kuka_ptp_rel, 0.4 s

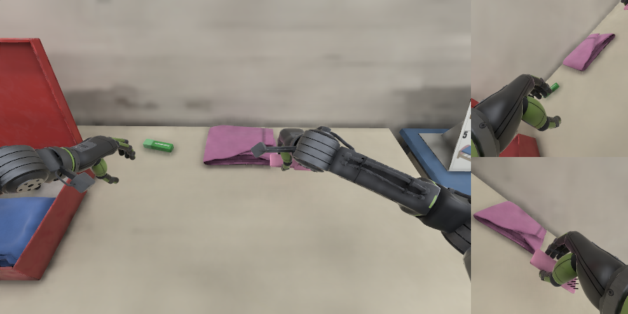R joints 54 39 -65 114 23 -82 66, 525 -128 140, 18 0 -98, 98 -1 18, 34, tips 15 18 124, 21 68 126, 4 68 125, -12 72 121, -28 65 109. L joints 60 81 -75 120 51 -32 36, 477 298 155, 24 -9 -97, -90 34 -26, 56, tips 15 -12 124, 21 -82 125, 4 -82 125, -12 -83 121, -28 -85 109. Torso joints 427. Base. Head 0 48. Camera 101 5 614, 67 0 -74, 0 -100 0

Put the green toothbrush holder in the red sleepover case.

R: PTP_REL {A1 -0.08, A2 0.24, A3 0.08, A4 0.06, A5 0.08, A6 0.21, A7 -0.03}
R: GRIP(19.9)
L: PTP_REL {A1 0.04, A2 -0.14, A3 0.07, A4 0.15, A5 -0.24, A6 -0.31, A7 0.25}
SET_base({forward 0.0, left 42.9, turn_left -0.06})
